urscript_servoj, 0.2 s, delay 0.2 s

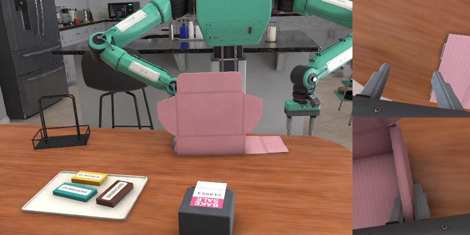R joints 53 52 -94 111 26 -61 80, 523 -245 20, 45 -1 -89, -1 -100 0, 9. L joints 71 42 -104 101 70 -68 64, 525 203 49, -1 0 -100, -2 -100 0, 66. Torso joints 705. Base. Camera 1712 -164 542, -94 -6 -33, -5 100 -5
servoj([0.9220, 0.9022, -1.6441, 1.9417, 0.4511, -1.0734, 1.3953]) # right
rq_move(234) # right
servoj([1.2385, 0.7283, -1.8089, 1.7631, 1.2163, -1.1864, 1.1159]) # left
rq_move(103) # left
set_torso([0.705])
set_base([0.000, 0.000, 0.0000])

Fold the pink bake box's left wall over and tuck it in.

servoj([0.9070, 0.9002, -1.6454, 1.9376, 0.4067, -1.0666, 1.4181]) # right
rq_move(238) # right
servoj([1.2196, 0.7140, -1.8198, 1.7384, 1.1973, -1.1640, 1.1192]) # left
set_base([0.000, 0.000, 0.0003])
